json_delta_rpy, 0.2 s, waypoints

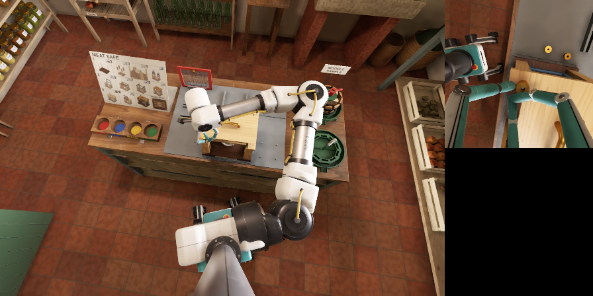R 439 -19 212, -1 0 -100, 77 -64 -1, 18, tips 0 -14 200, -13 1 191, -19 -2 200. Base. Camera 47 -21 1080, 35 -7 -93, -21 -98 0

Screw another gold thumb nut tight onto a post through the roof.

{"arm": {"position": {"x": 4.7, "y": 3.1, "z": 0.0}, "rotation": {"roll": 0.2, "pitch": -0.3, "yaw": 0.2}, "grip": 0.17, "thumb": {"thumb_x": 0.0, "thumb_y": -0.2, "thumb_z": 0.1}, "index": {"index_x": 47.0, "index_y": 15.5, "index_z": 13.0}, "middle": {"middle_x": 3.8, "middle_y": 2.7, "middle_z": -0.2}}, "base": {"forward": 0.2, "left": -0.1, "turn_left": 0.0}}
